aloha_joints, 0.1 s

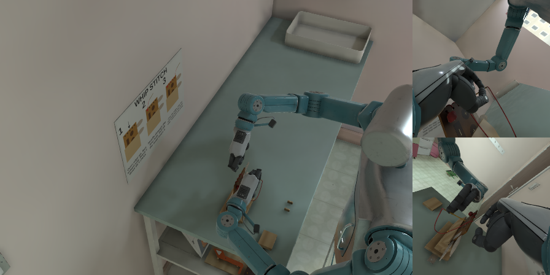R joints 66 37 -47 95 90 -75 -35, 514 -111 195, 2 14 -99, 17 98 14, 5, tips 18 33 107, 18 61 107, 7 44 74. L joints 42 7 -38 74 120 -66 -83, 437 -105 169, -19 -85 -49, 7 49 -87, 0, tips 18 -39 106, 19 -51 108, 7 -44 66. Torso joints 283. Base. Camera 351 828 1339, 19 -66 -72, -96 -27 0
[0.734, 0.115, -0.670, 1.293, 2.088, -1.151, -1.442, 0.00, 0.018, -0.039, 0.106, 0.019, -0.051, 0.108, 0.007, -0.044, 0.066, 1.149, 0.642, -0.824, 1.656, 1.579, -1.303, -0.614, 0.05, 0.018, 0.033, 0.107, 0.018, 0.061, 0.107, 0.007, 0.044, 0.074, 0.283, 0.000, 0.000, 0.000]

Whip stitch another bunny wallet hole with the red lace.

[0.735, 0.114, -0.671, 1.293, 2.087, -1.150, -1.442, 0.00, 0.018, -0.042, 0.105, 0.019, -0.048, 0.106, 0.006, -0.044, 0.066, 1.151, 0.642, -0.827, 1.658, 1.573, -1.304, -0.614, 0.05, 0.018, 0.033, 0.107, 0.018, 0.061, 0.107, 0.007, 0.044, 0.074, 0.283, 0.000, 0.000, 0.000]
